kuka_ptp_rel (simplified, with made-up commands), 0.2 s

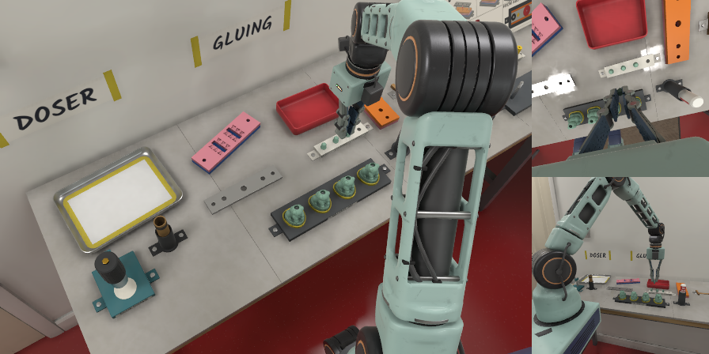R joints 33 33 1 94 0 51 -33, 477 -282 119, 2 0 -100, 1 -100 0, 11. Torso joints 329. Base. Camera 37 204 906, 45 -29 -84, -52 -85 1

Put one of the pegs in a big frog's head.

PTP_REL {A1 -3.15, A2 -5.50, A3 0.32, A4 8.89, A5 -0.13, A6 -3.43, A7 3.56}
GRIP(6.8)
